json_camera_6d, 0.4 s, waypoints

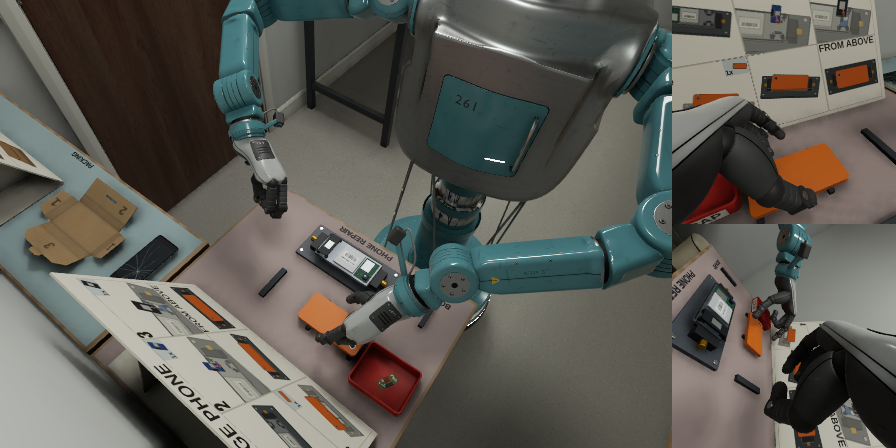R -126 -18 789, -12 88 47, 56 45 -70, 6, tips 18 32 106, 18 63 108, 6 44 74. L 2 161 733, -49 18 85, 60 -65 48, 49, tips 15 -3 124, 15 -91 126, 6 -43 74. Base. Camera 739, 2 -58 -81
{"right": {"position": [-0.126, -0.018, 0.789], "rotation": [0.823, -0.178, 0.540, 0.556, 0.448, -0.700], "gripper": 0.006, "thumb": [0.018, 0.032, 0.106], "index": [0.018, 0.063, 0.108], "middle": [0.006, 0.044, 0.074]}, "left": {"position": [0.002, 0.161, 0.733], "rotation": [-0.636, -0.743, -0.209, 0.596, -0.645, 0.478], "gripper": 0.049, "thumb": [0.015, -0.003, 0.124], "index": [0.015, -0.091, 0.126], "middle": [0.006, -0.043, 0.074]}, "base": [0.000, 0.000, 0.000]}

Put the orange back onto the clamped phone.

{"right": {"position": [-0.126, -0.018, 0.791], "rotation": [0.823, -0.178, 0.539, 0.556, 0.448, -0.700], "gripper": 0.007, "thumb": [0.018, 0.032, 0.106], "index": [0.018, 0.064, 0.108], "middle": [0.006, 0.044, 0.074]}, "left": {"position": [0.001, 0.179, 0.762], "rotation": [-0.640, -0.738, -0.212, 0.589, -0.649, 0.481], "gripper": 0.049, "thumb": [0.016, -0.003, 0.124], "index": [0.015, -0.091, 0.126], "middle": [0.006, -0.043, 0.074]}, "base": [0.000, 0.000, 0.000]}
